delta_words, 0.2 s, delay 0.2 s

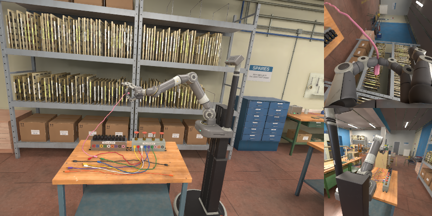R -303 297 1613, -94 18 30, -18 -98 5, 0, tips 0 -13 159, 30 94 176, 0 9 162, -30 94 176. Base. Camera 925, 2 24 97, 100 -8 0

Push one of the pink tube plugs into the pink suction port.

R right 65 down 77 near 26 tipnear 3 tipright 9t500516489i500500500m500475482r500500500 B500500500
